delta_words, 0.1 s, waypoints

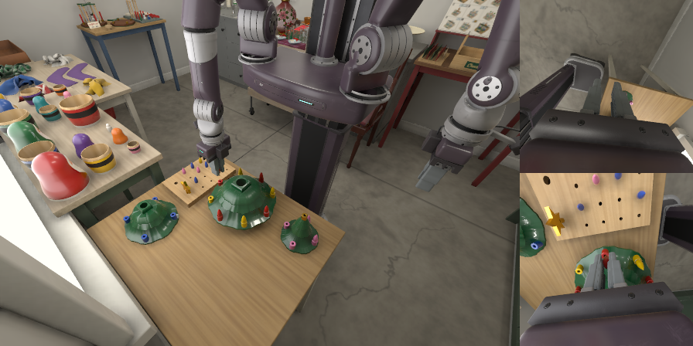R -133 535 557, -1 100 0, 63 0 77, 12. L 382 379 363, -1 100 1, -57 0 -82, 22. Base. Camera 1429, 1 70 71, 100 -1 0

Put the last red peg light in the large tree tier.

R right 4 down 3 near 8 cw 1 close 3 L right 0 tipright 1 B500500500
